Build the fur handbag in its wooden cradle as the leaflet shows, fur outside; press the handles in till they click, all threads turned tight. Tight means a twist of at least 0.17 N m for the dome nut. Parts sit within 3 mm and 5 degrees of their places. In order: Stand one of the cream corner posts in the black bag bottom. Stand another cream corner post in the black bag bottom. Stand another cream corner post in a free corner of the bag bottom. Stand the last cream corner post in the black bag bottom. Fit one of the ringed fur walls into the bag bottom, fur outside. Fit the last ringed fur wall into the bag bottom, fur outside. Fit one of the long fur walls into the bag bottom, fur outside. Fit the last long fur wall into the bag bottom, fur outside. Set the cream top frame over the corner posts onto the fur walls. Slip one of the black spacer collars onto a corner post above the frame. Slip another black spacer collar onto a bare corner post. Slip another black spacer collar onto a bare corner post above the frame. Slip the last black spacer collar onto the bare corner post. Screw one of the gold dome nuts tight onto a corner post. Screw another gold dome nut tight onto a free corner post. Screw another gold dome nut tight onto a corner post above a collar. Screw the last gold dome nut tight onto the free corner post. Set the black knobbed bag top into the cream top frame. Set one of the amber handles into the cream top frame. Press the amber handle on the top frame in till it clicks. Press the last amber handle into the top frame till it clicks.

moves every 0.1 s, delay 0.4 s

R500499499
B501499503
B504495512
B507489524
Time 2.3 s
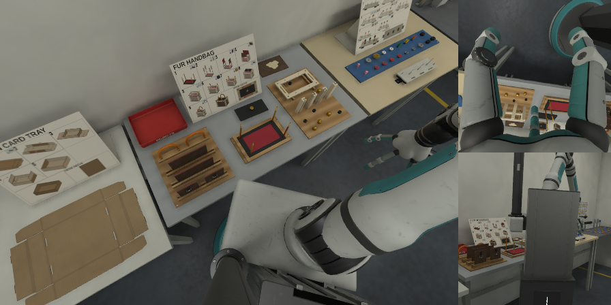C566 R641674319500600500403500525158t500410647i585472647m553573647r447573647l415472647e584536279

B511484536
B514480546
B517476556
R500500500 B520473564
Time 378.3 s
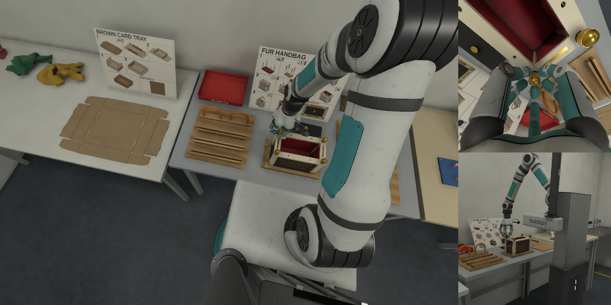C566 R554696361500600500404500527028t500478647i521494646m513518647r487517646l479494647e552545310

R501499498501461500500
R501499499501481500500
hold
hold
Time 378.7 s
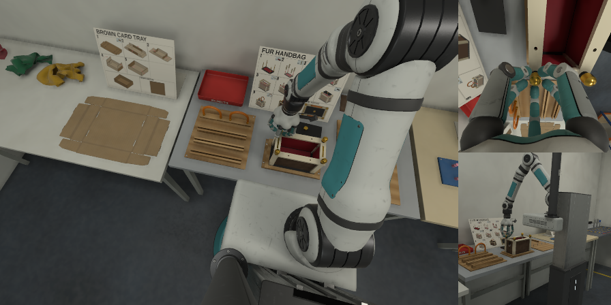C566 R553696361500600500413500451028t500478647i521494646m513518647r487517646l479494647e552545310

Rt500504500i497500500m498497500r502497500l504501500
Rt500506500i496501500m497496500r503496500l505501500
Rt500506500i496501500l505501500
Rt500506500i495501500m497496500r503496500l505502500
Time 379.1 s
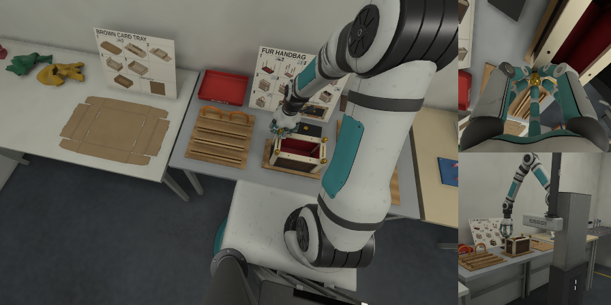C566 R554696361500600501436501423028t500478647i521494646m513518647r487517646l479494647e552544310

Ri495501500m500500499r503496500l505502500
Rt500501499i499500500r500499500l506502500
Rt500509495i490503494m493490494r506492494l510503494
Rt500516491i481506488m487482488r512483487l519506487
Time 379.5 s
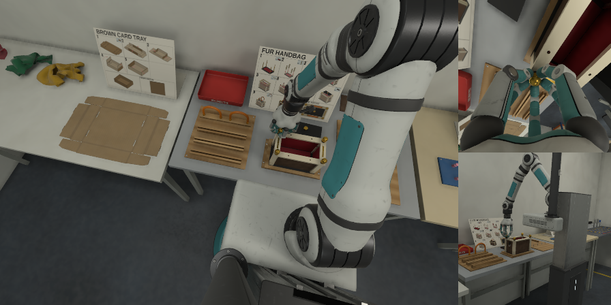C566 R554696361500600501436501423020t500483647i518494647m511515647r490514647l484495647e552544310

Rt500516491i480506487m487482488r512483487l519506486
Ri481506488r511484488
R501499498500512500500
R501499498500533500500i481506488m488482488r511484488l518507487
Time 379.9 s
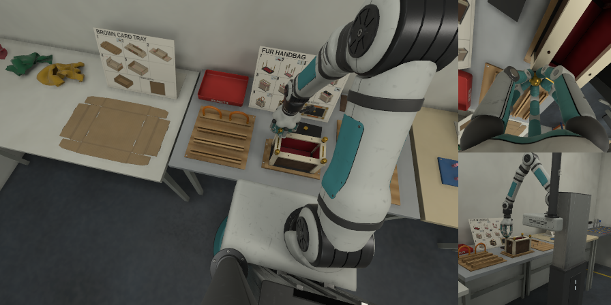C566 R554696361500600501436501424017t500485647i517495647m511515646r491513647l486495647e552544310

R500499498500547500500t500515491i480507487r512483487
R500499498500551501500t500517489i478507485m487480486r513481485l521508485
R500499498500552501500t500520487i475509482m486478483r514479483l524509482
R500499498500552500500
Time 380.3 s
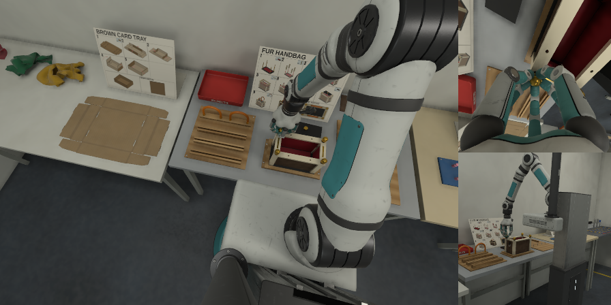C566 R554696361500600501425501433015t500485647i516495646m510514646r492512646l487495646e552544310

R500499498500552500500
R499499498500552500500t500519488m486478484
R499499499500552500500
R499499499500552500500
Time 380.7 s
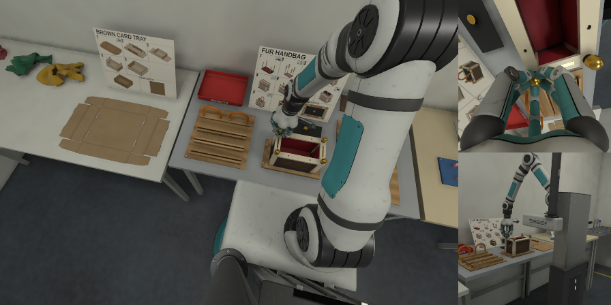C567 R553696361500600500400500504015t500485647i516495646m510514646r492512646l487495646e551545310

R499499499500552500500
R499499499500552500500
R499499499501552500500
R499499500501552500500m488477484l524510482
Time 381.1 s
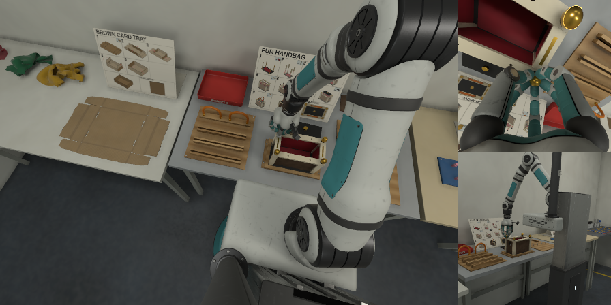C566 R554696361501600500433501574015t500485647i516495646m509514646r492512646l487495646e551545310

R499499500500552501500
R499499500500552501500
R499499500501552500500
R499499501501552500500
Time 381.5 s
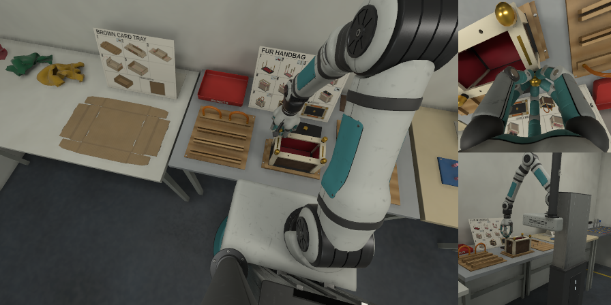C566 R554696361501600499505501600015t500485647i516495646m509514646r491512646l487495646e551545310

R499499501500552500500
R499499501500552500500
R499499501501552500500
R500499501501552500500
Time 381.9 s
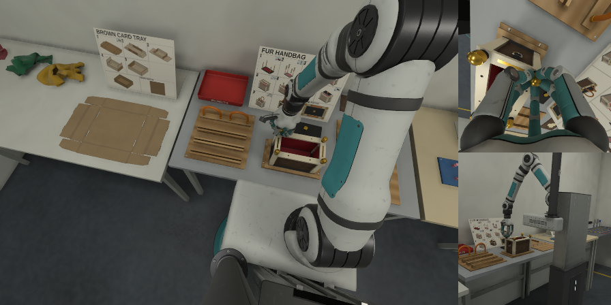C566 R554696361500600499574501567015t500485647i516495646m510514646r492512646l487496646e552545310

R500499501500552500500
R500499501500552500500
R501499500501552500500
R501499500501552500500
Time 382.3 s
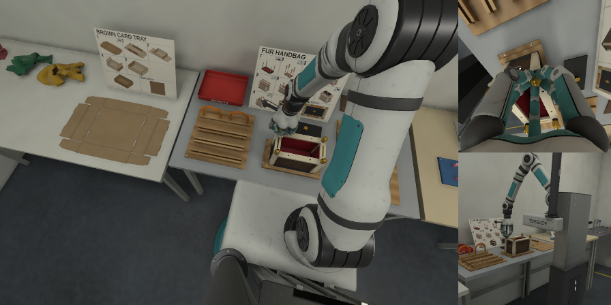C566 R553696361500600499600500495015t500486646i516495646m510514646r492512646l487496646e552545310

R501499499500552500500
R501499499500546500500
R501499499500526500500
Rm489476484r513478483l523510482
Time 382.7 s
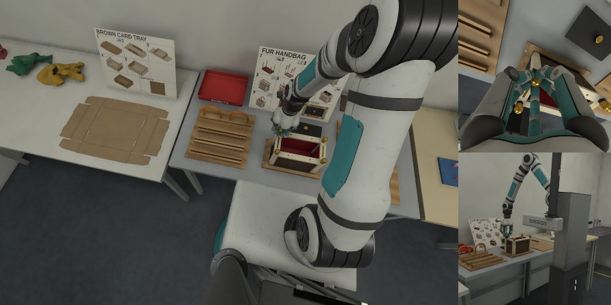C566 R553696361499600500567500425015t500486646i516495646m510514646r492512646l487496646e552545310

hold
hold
Rt500513493i483506490m492484491r509485490l516507490
Rt500503498i496502498m498496498r502496498l504502498
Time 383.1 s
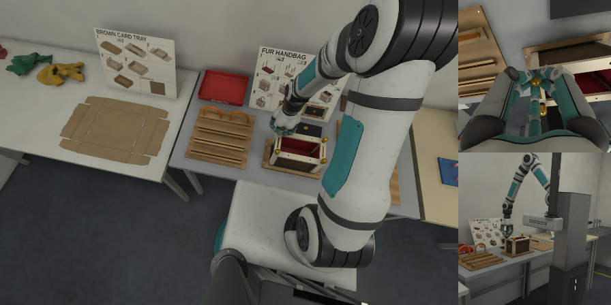C566 R553696361499600500520500402015t500486646i516495646m510514646r492512646l487496646e552545310

Rt500499500i501500500m499500500r500501500l499500500
Rm500501500
Rt500500499r500500499l500500499
Rt500500499i500500499m501500499r500500499l500500499
Rt500497499i503499499m502502499r498503499l497499499
Rt500494500i505498500m503504500r496504500l494498500
Rt500494500i505498500m503504500l494498500
Rt500497501i503499501m501502501r498502501l496499501
R501499499500494500500i500500501m499500500
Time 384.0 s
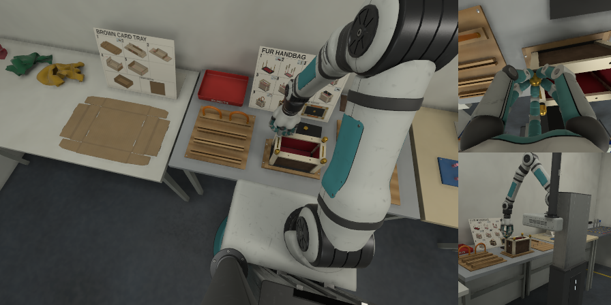C566 R553696361499600500520500402019t500483647i518494646m511516647r491514646l485495647e552545310

R501499499500475500500t500501500m499499500
R501499498500457500500i498501500
R501499498500449500500i499501500
R501498499501448500500
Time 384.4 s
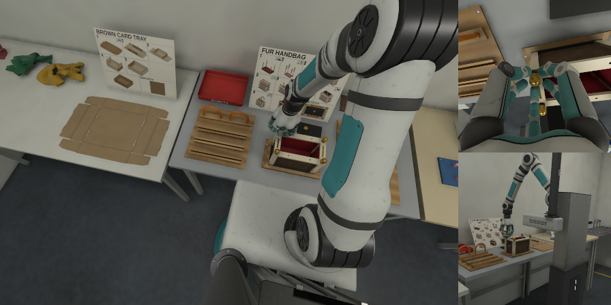C566 R553696361499600500520500402030t500477647i522492646m514519646r487518646l479493646e552545310

R501498499501449500500
R501499499500449500500
R501500499500449500500
R501499499500449500500
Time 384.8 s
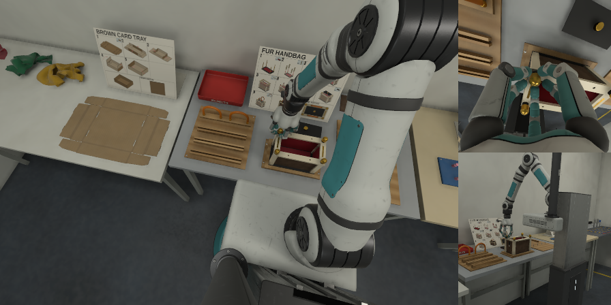C566 R554696361500600500569500427028t500478647i521493647m513518647r487518646l479493647e552545310

R501499498500449500500
R501499499500448500500
R501499499500448500500
R501499499500449500500
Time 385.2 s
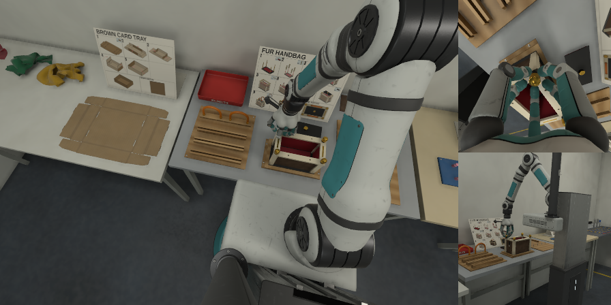C566 R554696361500600500600500496028t500478647i521493647m513518647r487518646l479493647e552545310

R500499498500449500500
R500499499500449500500
R501499499500449500500
R501499499500449500500
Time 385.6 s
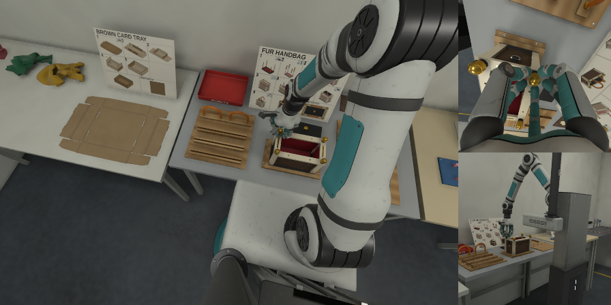C566 R554696361500600500573500568028t500478647i521493647m513518647r487518646l479493647e552545310

R501500498500448500500
R501499499500448500500
R501499499500449500500
R500499499500449500500
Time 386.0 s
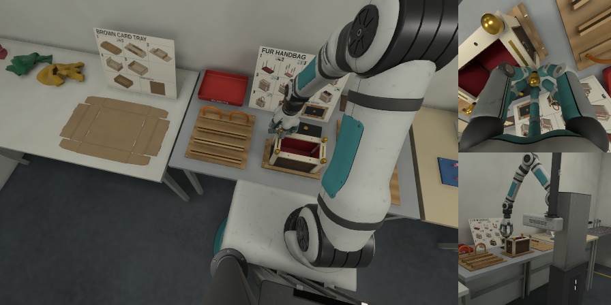C566 R554696361500600500505500600028t500478647i521493647m513518647r487518646l479493647e552545310

R500499498500449500500
R501499499500449500500
R501499499500449500500
R501499499500448500500
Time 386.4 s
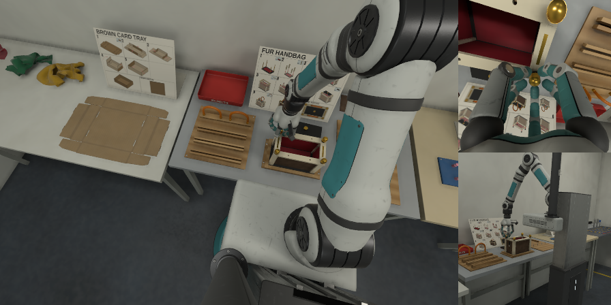C566 R554696361500600500433500574028t500478647i521493647m513518647r487518646l479493647e552545310

R501499498500448500500
R501499498500449500500
R501499499500449500500
R500499499501455500500
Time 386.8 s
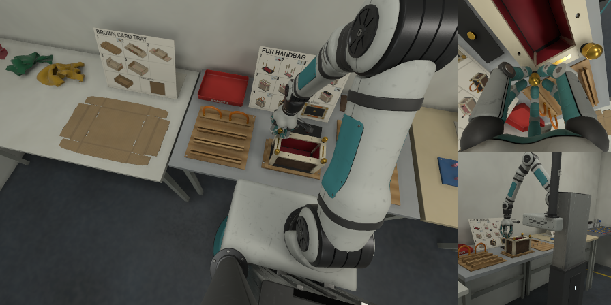C566 R554696361500600500400500506028t500478647i521493647m513518647r487518646l479493647e552545310

R500500499501474500500
hold
R501499499
Rt500502500i497501500m499498500r501498500l503501500
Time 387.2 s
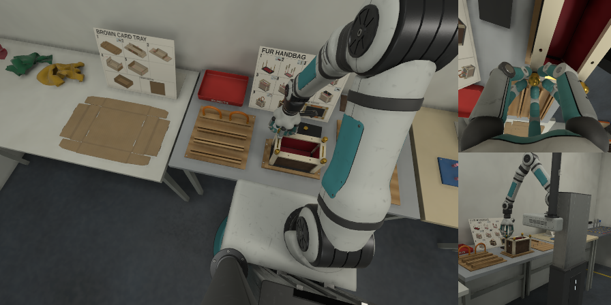C566 R554696361500600500425500434028t500478647i521493647m513518647r487518646l479493647e552545310

Rt500505500i495502500m497496500r503496500l505502500
Ri495502500l505502500
Rt500505500i494502500m497496500r503496500l506502500
Rt500501500i494501500m497496500r503496500l506502500
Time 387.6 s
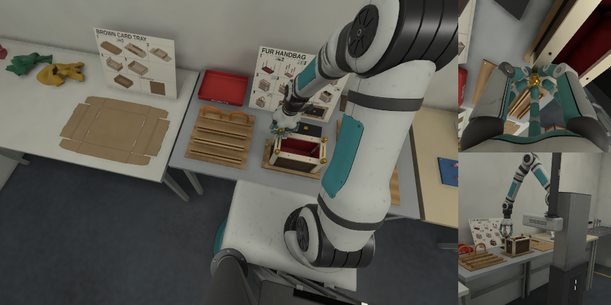C566 R554696361500600501442501419028t500478647i521493647m513518647r487518646l479493647e552545310

Ri499500500m498497500r503496500l502500500
Rt500506497i491503495m495493496r505493496l509503495
Rt500514492i481506487m490485488r510486488l518506487
Rt500520487i473509480m485479481r515479481l527509480
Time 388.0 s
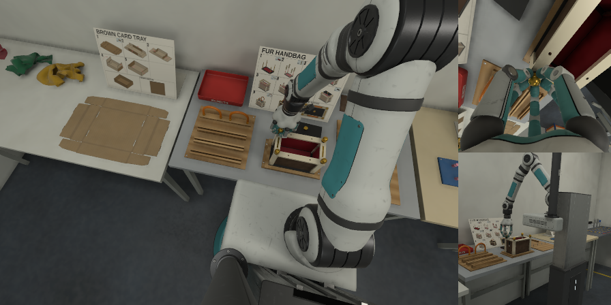C566 R554696361500600501442501419019t500483647i516495648m511515647r490514647l484495648e552545310

Rm485479482
R501498498500506500500t500518489m486479483
R501498498500526500500l525509482
R501498498500544500500m487478483
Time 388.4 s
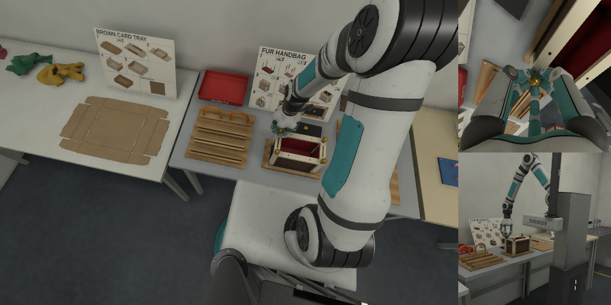C566 R554696361500600500442501419016t500484646i515495647m509513646r491513646l485495647e552545310

R501498499500551500500
R501498499500553500500
R501498499500553500500
R501498499500552500500
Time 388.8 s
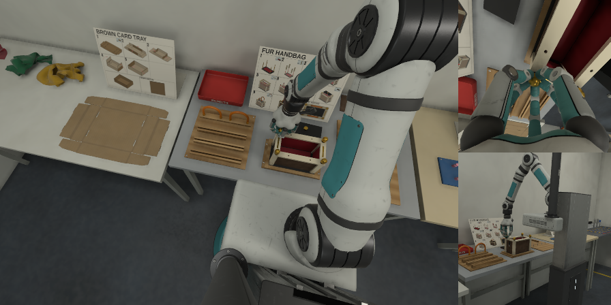C567 R554696361501600500422501437015t500484646i515496646m508513646r492513646l486495646e552545310

R501498499501552500500
R501498499501552500500m487478483r513479483
R500498499500552501500
R500498499500553501500
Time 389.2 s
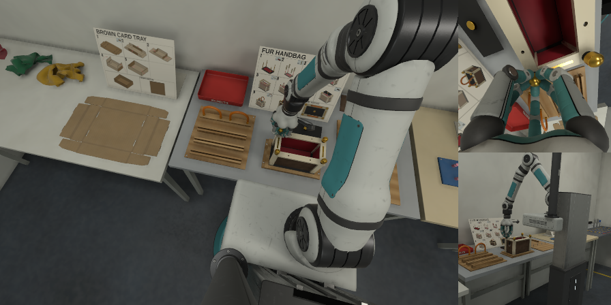C566 R554696361501600500401501511015t500484646i515496646m509513646r492513646l486495646e552545310

R501498499500553500500
R501498499500552500500
R501498499500552500500
R501498499500552500500
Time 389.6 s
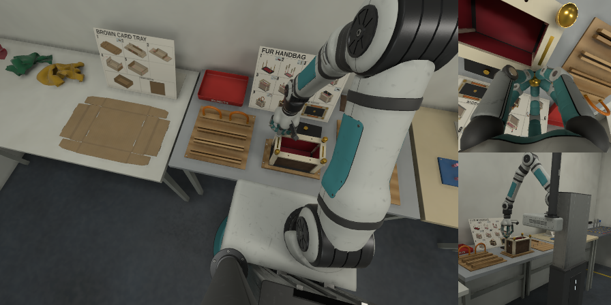C566 R554696361500600500438500578015t500484646i515496646m509513646r492513646l486495646e552545310

R500498499501552500500m488478483r512478483
R500498499501553500500
R501498499500553500500
R501498499500552500500
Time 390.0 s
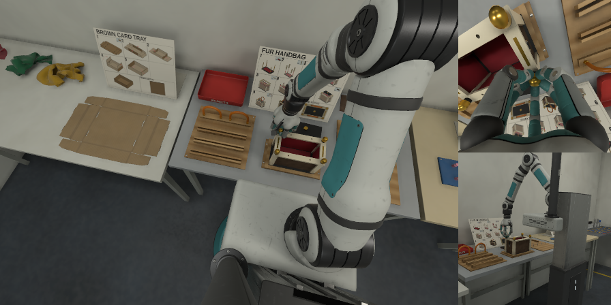C566 R554696361500600499512501599015t500484646i515496646m509513646r492513646l486495646e552545310

R501498499500550500500
R500498499500546500500
R500498499500542500500
R501498499501538500500
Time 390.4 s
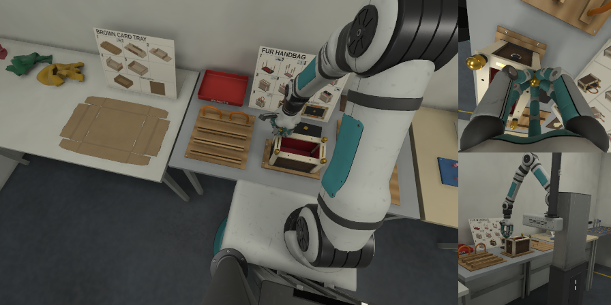C566 R554696361500600499580500561015t500484646i515496646m509513646r492512646l486495646e552545310

R501498499501534500500
R501498498500531500500i475511481m487480484r510477483l526506482
R501498498500528500500i476513481m485481484r508475483l526503482
R501498499500524500500i477515482m483483485r506474484l526500483
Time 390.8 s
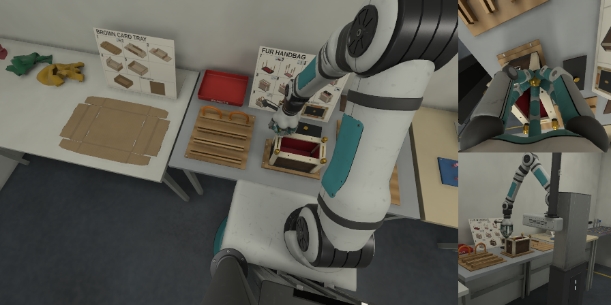C566 R554696361500600500600500497015t500484646i514494646m510512646r493513646l485497646e552545310

R500498499500521500500i477517482r505474484l527499483
R500498499500518500500
R501498499500516500500i478518482m482484485r504473484l527498483
R501498499500514500500l527497483
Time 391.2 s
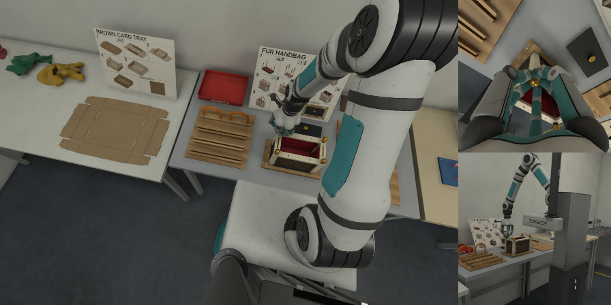C567 R554696361499600500589500454015t500485646i513491646m512509645r496515645l485500646e552545310

R500498498500510500500i478519481r503472483l528496482
R500498498500505500500
Rt501517490i478520481m481485485r503472483l528496482
hold
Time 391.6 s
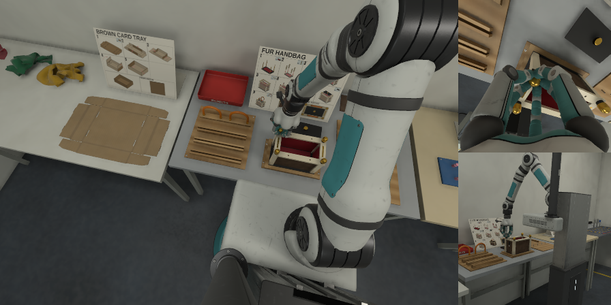C566 R554696361499600500574500432014t500485646i513492646m511510645r495514645l485499646e552545310

Rt501517490i478521481r503471483l528495482
Rt500511494i484510489m489490492r505483490l518498490
Rt500502499i497502499m498498499r501497499l503500499
Rt500499500i500499500m501500500r500501500l500501500
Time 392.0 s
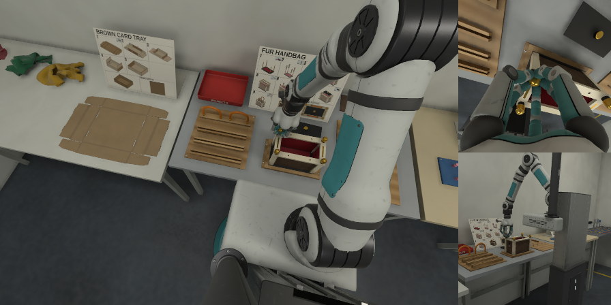C567 R554696361499600500569500428014t500485646i513492646m511510645r494514646l485498646e552545310

Ri501500500
Rt500499499m500500499r499500499l500500499
R501499499i500500499m500500499r499500499l499499499
Rt500496499i503499499m501503499r497502499l496498499
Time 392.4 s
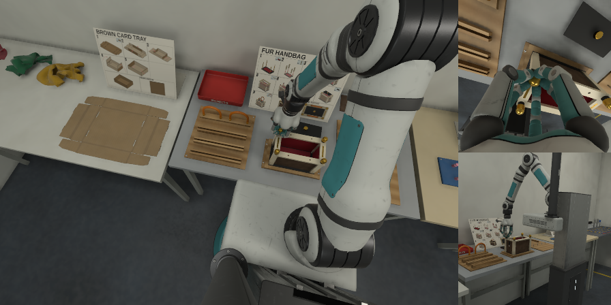C566 R554696361499600500569500428017t500484646i514492647m512511646r494515646l484497647e552545310

Rt500493500i509499499m503507499r493505500l492495499
Rt500494501i509500500m503508501r493504501l493496501
Ri506501500m501506501
Ri502501501r498501501l498498501
Rl500499500
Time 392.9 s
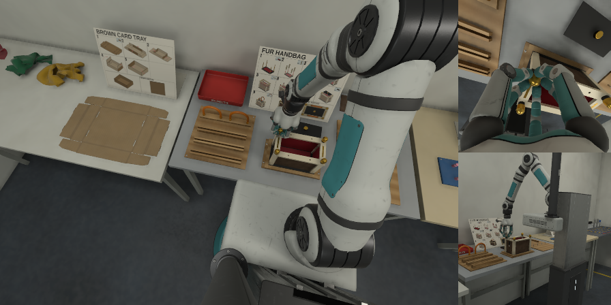C566 R554696361499600500569500428022t500480645i517491646m513513645r492517645l482497646e552545310

Ri500501500r499500500
Ri500501500
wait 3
R502500498
hold
R502499498
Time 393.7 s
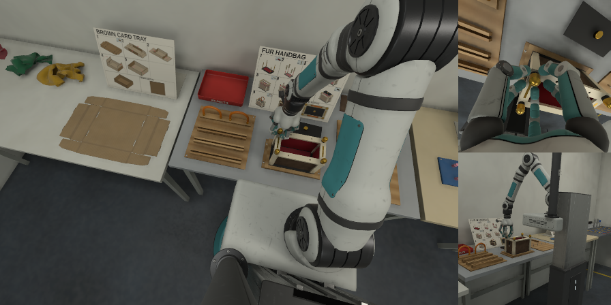C566 R554696361499600500569500428034t500475647i524492647m515520646r485521646l476493647e552545310

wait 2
R500499499500486499500
R500499499501472499500
R499499499501468500500
R499499499500470500500
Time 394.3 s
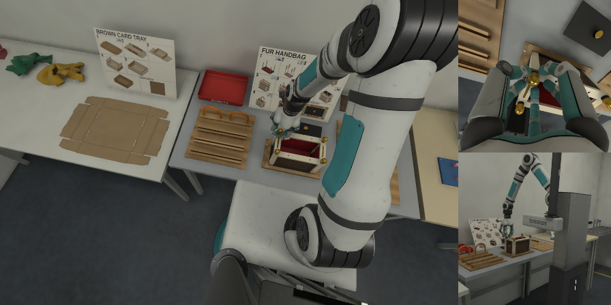C566 R554696361499600500569500428034t500475647i524492647m515520646r485521646l476493647e552545310

R500499499500481500500
hold
hold
R501499499500500500500t500502500i498501500m500499500r501499500l502500500
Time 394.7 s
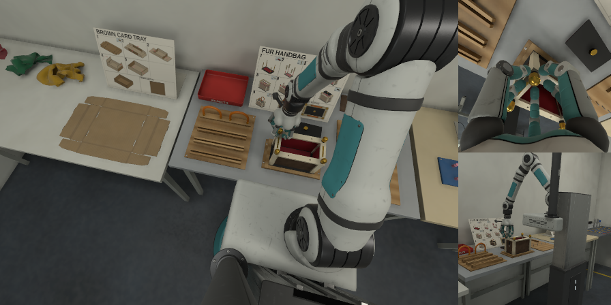C566 R554696361500600500589500454034t500475647i524492647m515520646r485521646l476493647e552545310

Rt500505500i495502500m498497500r503496500l505501500
hold
Rt500505500i495501500m498497500r503496500l505502500
Rt500505500i495501500m497497500r503496500l505502500
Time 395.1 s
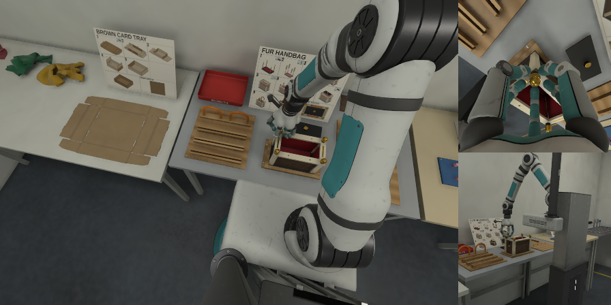C566 R554696361500600500595500470034t500475647i524492647m515520646r485521646l476493647e552545310

Rt500505500i495501500m497497500r503496500l505502500
Rt500505500i495502500m497497500r503496500l505502500
Rt500500499i499500500m498496501r503496500l501500500
Rt500502499i497501499m500499500r501498499l503501499
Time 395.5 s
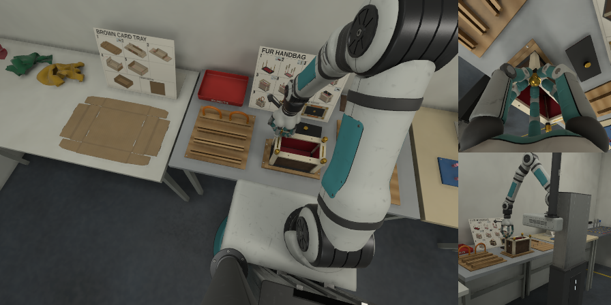C566 R554696361500600500595500470024t500481647i519494647m513517646r488517647l481494647e552545310

Rt500509495i487504493m494491494r507490493l512504493
Rt500516491i478507486m488484487r512483487l522507486
Rt500520488i472509480m484479482r515479482l527509481
R501499498500501500500m485480483
R501498498500505500500
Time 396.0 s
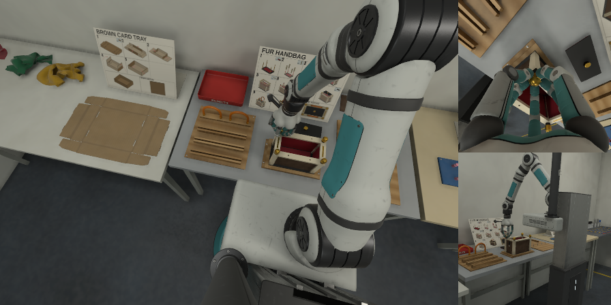C566 R554696361500600500595500470019t500483647i517495648m511515648r490513648l484495648e552545310

R501498498500510500500i473507481l525509482
R501498499500512500500
R501498499500511500500
R501498499500507500500
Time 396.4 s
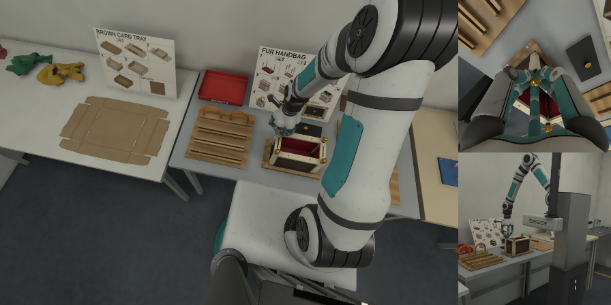C566 R554696361500600500595500469015t500485646i515496647m510513646r491512646l486495646e552545310

Ri474510481m483481483r512478483l525506482
hold
Rm482482483r511477484l525505483
R501498499500501500500
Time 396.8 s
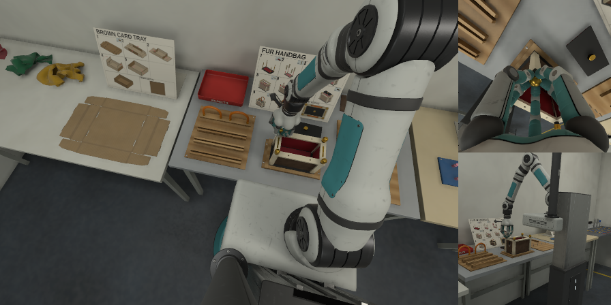C566 R554696361500600500589500455015t500485646i515494647m511513646r493513646l486496646e552545310

R501498499500505500500
R501498499500510500500
R501498499500512500500i474511481r510477483l525504483
R501498499500512500500
R501498499500508500500i475513481r508476483l525502484
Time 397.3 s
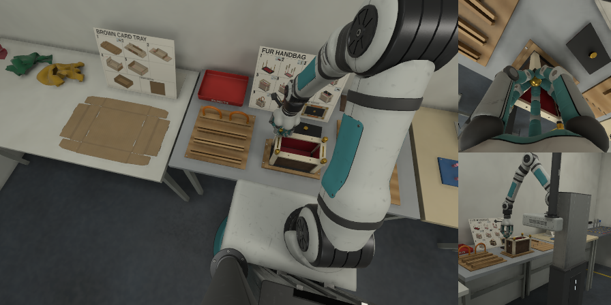C566 R554696361500600500588500452015t500485646i515494647m511513646r493513646l486496646e552545310

hold
Rt501519489i475515481r506475484l525500484
hold
R501498499500501500500
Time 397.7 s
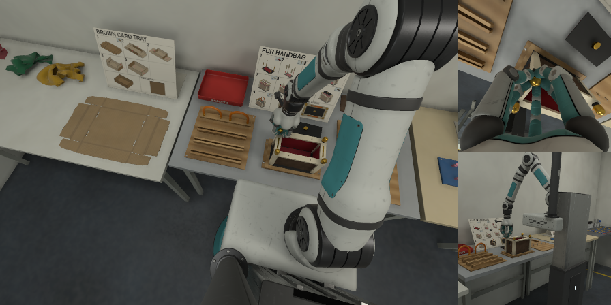C566 R554696361500600500579500439015t500485646i514493647m511513646r495514646l486498646e552545310

R501498498500506500500t501519488i476516481r506474483l526499483
R501498498500510500500
R501498498500512500500t501520488i476517481m482483484r505473483l526498483
R501498498500512500500
R501498498500508500500t501519488i477518481m481484484r504472483l526497484
hold
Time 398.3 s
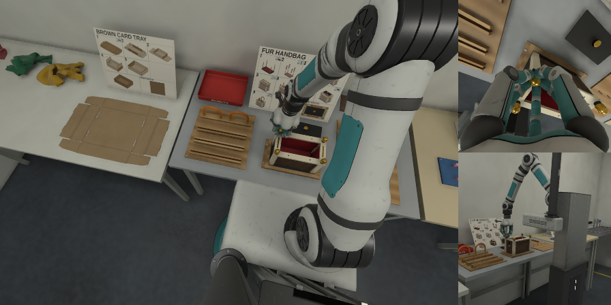C566 R554696361500600500577500436015t500485647i514493647m511512645r494514646l486498646e552545310

Rt501519488i478519481m481485484r503472483l527496483
hold
Rt501515492i481513486m487487489r505478487l520501488
Rt500505498i494505497m495496497r501492497l507501497
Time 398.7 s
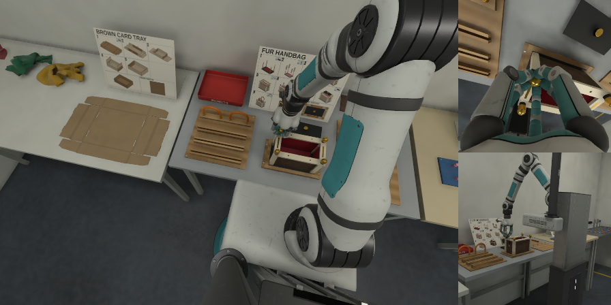C567 R554696361500600500566500425015t500485646i513492646m511512645r494514646l486497646e552545310

Rt500499500i501500500m501500500r501500500l500501500
Rr499500500l500501500
Rt500499499m500501499r499500499l499500499
Ri500501499m500501499r498500499
